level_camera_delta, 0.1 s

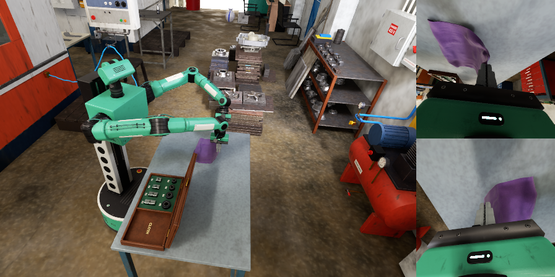R 105 1008 1169, 1 100 0, -99 1 14, 2. L 134 1014 1387, -8 81 -58, 99 0 -13, 2. Base. Camera 1899, 2 62 79, 100 -4 0

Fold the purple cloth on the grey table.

R500499498499500497498 L498496498500500498498 B500500500
